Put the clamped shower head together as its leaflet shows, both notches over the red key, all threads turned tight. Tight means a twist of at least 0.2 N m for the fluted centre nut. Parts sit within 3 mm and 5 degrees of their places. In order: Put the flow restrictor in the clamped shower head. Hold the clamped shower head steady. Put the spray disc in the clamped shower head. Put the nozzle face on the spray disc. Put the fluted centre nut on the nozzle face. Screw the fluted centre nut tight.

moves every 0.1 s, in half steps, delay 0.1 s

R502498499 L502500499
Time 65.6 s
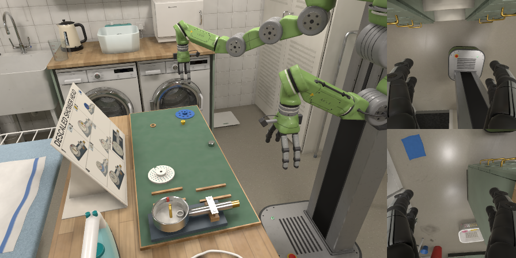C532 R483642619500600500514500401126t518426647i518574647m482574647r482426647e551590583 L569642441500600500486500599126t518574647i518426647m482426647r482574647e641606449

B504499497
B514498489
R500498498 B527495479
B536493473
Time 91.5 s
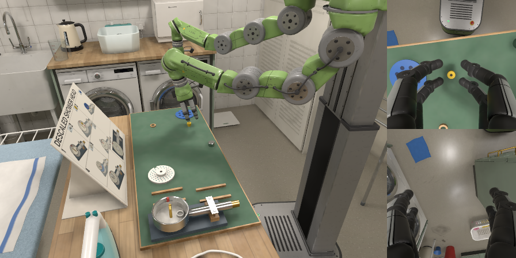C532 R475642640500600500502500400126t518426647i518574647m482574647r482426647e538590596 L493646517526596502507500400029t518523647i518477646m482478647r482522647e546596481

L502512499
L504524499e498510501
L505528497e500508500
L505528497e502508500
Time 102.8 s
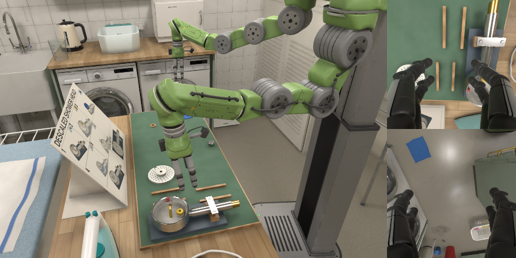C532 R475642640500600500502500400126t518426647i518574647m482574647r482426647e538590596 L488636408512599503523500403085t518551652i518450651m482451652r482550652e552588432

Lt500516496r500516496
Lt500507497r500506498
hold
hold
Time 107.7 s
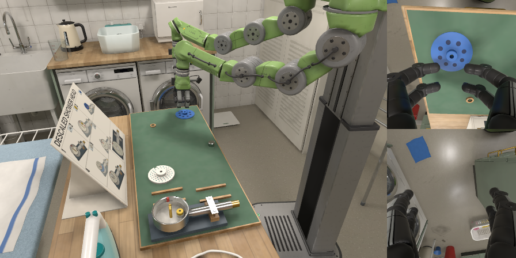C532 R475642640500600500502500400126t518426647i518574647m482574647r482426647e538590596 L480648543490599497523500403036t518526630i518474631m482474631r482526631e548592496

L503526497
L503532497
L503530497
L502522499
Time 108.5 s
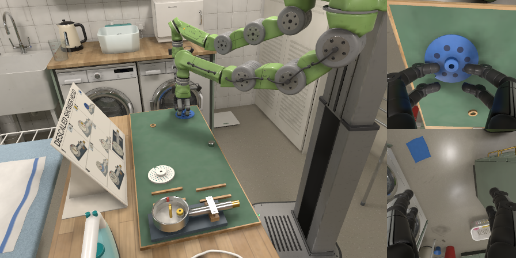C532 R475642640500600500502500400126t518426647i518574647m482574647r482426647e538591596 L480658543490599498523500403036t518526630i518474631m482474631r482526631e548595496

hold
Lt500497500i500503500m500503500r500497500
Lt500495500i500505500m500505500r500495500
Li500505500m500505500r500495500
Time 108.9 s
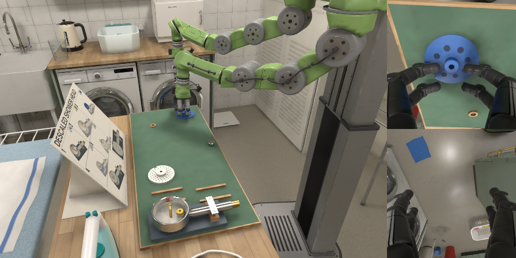C532 R475642640500600500502500400126t518426647i518574647m482574647r482426647e538591596 L480658543490599498523500403033t518525630i518476631m482475631r482525631e548596496

Lt500497500i500505500m500505500r500495500
Lt500498500i500505500m500505500r500495500
Lt500498500i500505500m500505500r500495500
Lt500497500i500505500m500505500r500495500
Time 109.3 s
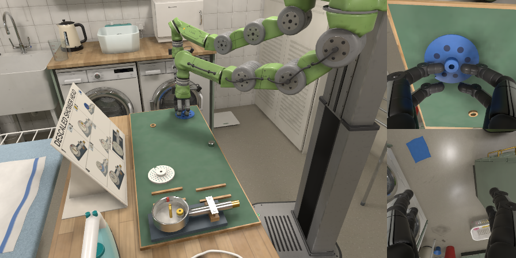C532 R475642640500600500502500400126t518426647i518574647m482574647r482426647e538590596 L480658543490599498523500403022t518520630i518482631m482481631r482518631e548596496

Lt500496500i500501500m500505500r500495500
Lt500496500i500499500m500505500r500495500
Lt500501500m500505500r500495500
Lm500505500r500495500
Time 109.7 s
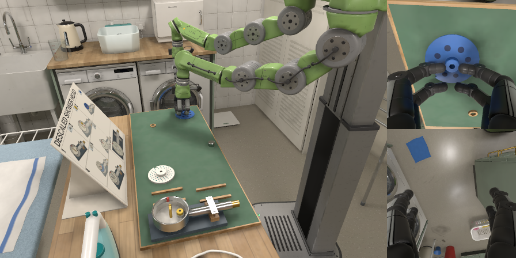C532 R475642640500600500502500400126t518426647i518574647m482574647r482426647e538590596 L480658543490599498523500403018t518517631i518483631m482487631r482513631e548596496

Lm500505500r500495500
Lm500505500r500495500
Lm500505500r500495500
Lt500494498i500506497m500504497r500496497
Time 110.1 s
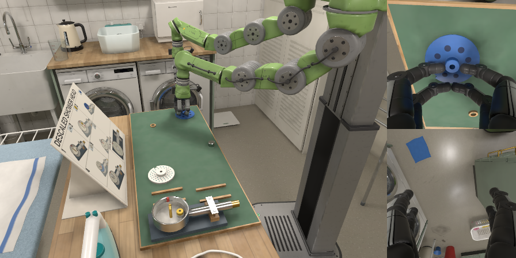C532 R475642640500600500502500400126t518426647i518574647m482574647r482426647e538590596 L480658543490599498523500403021t518520631i518483631m482493631r482507631e548596496

Lt500490497i500511495m500508494r500492494
Lt500490496i500512494m500510493r500490493
hold
Li500513493
Li500514493m500510494r500490494
Lt500491495m500511493r500489493
L504500499500500500500
hold
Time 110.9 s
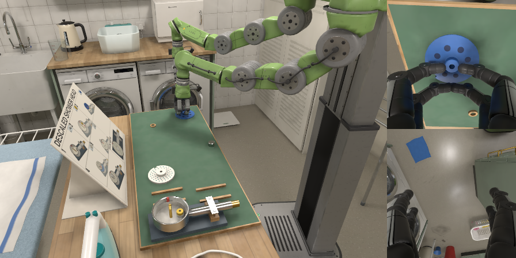C532 R475642640500600500502500400126t518426647i518574647m482574647r482426647e538590596 L480658543490599498523500403017t518517631i518483631m482494630r482506630e548595496

L502498499
L503488497
L504478493
L503470470500504500500
L501470443500506500500
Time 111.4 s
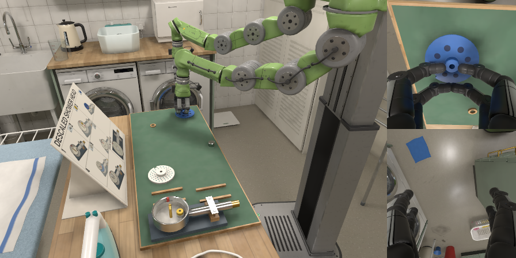C532 R475642640500600500502500400126t518426647i518574647m482574647r482426647e538590596 L480656542490599498523500403017t518517631i518484631m482494630r482506630e548595496

L499474416500510500500
L499478397500512500500
L497482390499512498500
L497482390499514498500
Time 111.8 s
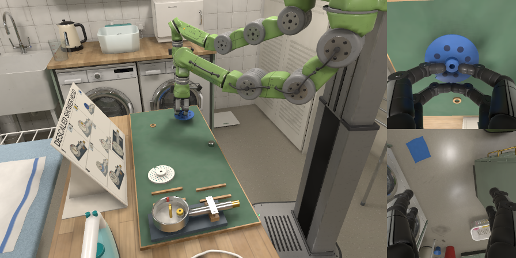C532 R475642640500600500502500400126t518426647i518574647m482574647r482426647e538590596 L480650526489599499516501401017t518517631i518484631m482494630r482506630e551601485

L496482392498514500500
L498484393498512500500
L499484391499512498500
L497482388499514498500
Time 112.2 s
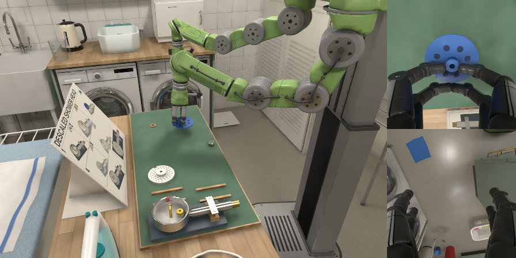C532 R475642640500600500502500400126t518426647i518574647m482574647r482426647e538590596 L479647503489599500506501400017t518517631i518484631m482494630r482506630e555604473

L497482388498514500500
Re498494500 L497482390498512500500e504486456
L497482390498512500500e500484457
Re498494501 L497482390498514500500e500484457
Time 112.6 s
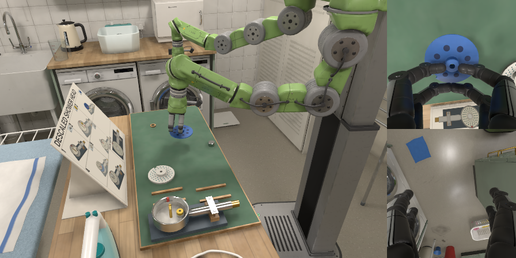C532 R475642640500600500502500400126t518426647i518574647m482574647r482426647e538590596 L478643479490599501496501400017t518517631i518484631m482494630r482506630e557603463

L499484391500514500500
L499486391500512498500
L496484392498512500500
L498486393498512500500
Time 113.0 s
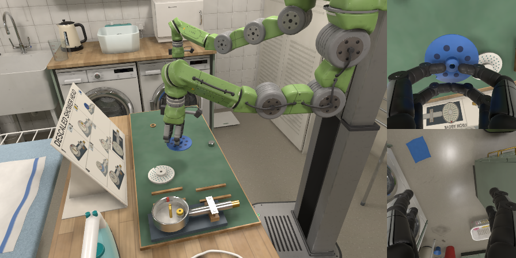C532 R475642640500600500502500400126t518426647i518574647m482574647r482426647e538590596 L477639456490600503485501401017t518517631i518484631m482494630r482506630e557600453

L498488393500514500500
L498488393500514502500
L499488391498512501500
L499490391498512500500
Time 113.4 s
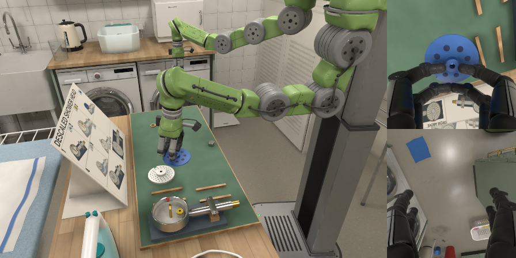C532 R475642640500600500502500400126t518426647i518574647m482574647r482426647e538590596 L476637432490599504475501403017t518517631i518484631m482494630r482506630e555596443

L498492393500512500500
L498492393500514502500
L498492393498514501500e477470447
L499494397498512501500e477468447
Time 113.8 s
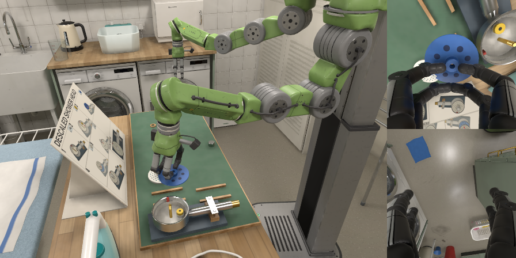C532 R475642640500600500502500400126t518426647i518574647m482574647r482426647e538590596 L475635409491599505465501406017t518517631i518484631m482494630r482506630e551591432

L500494412500510502500e480474454
L500496430500508502500e482480461
L499496452e486484474
L501496471498502501500e491490486
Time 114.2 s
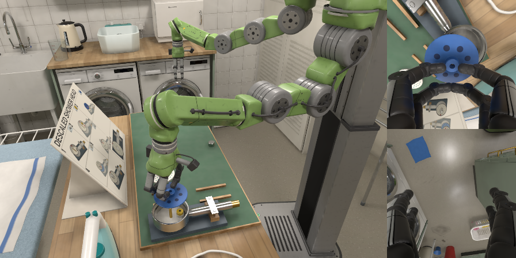C532 R475642640500600500502500400126t518426647i518574647m482574647r482426647e538590596 L474635389491599506457501410017t518517631i518484631m482494630r482506630e547585422

L503496488e496496493
Le496500499
hold
hold
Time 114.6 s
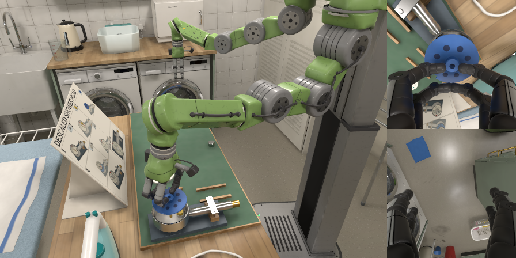C532 R475642640500600500502500400126t518426647i518574647m482574647r482426647e538590596 L474634385491599505457500410017t518517631i518484631m482494630r482506630e547584419

L502500499
L502500499500502502500
L504504501497506503500
L503512503493508503500
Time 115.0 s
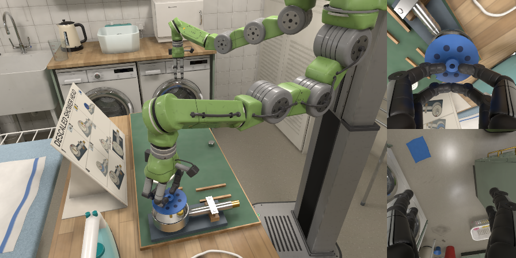C532 R475642640500600500502500400126t518426647i518574647m482574647r482426647e538590596 L474634385490599505456500410017t518517631i518484631m482494630r482506630e547584420

L503520503496506501500
L502522500
L504526499
L504526499
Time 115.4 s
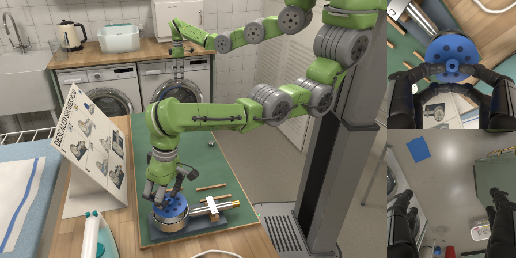C532 R475642640500600500502500400126t518426647i518574647m482574647r482426647e538590596 L474638385489599502452497412017t518517631i518484631m482494630r482506630e548587421

L502524499
L502520499
L502518500
L502512500
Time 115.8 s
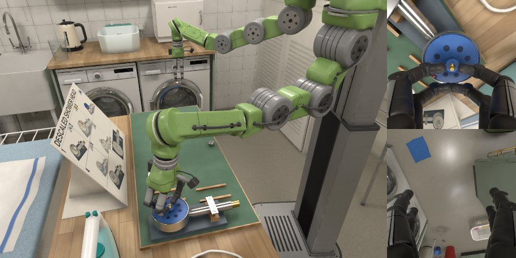C532 R475642640500600500502500400126t518426647i518574647m482574647r482426647e538590596 L474644385489599503452497412017t518517631i518484631m482494630r482506630e548590421

L504506501
hold
hold
L502502499t500492495i500510495m500508495r500492495
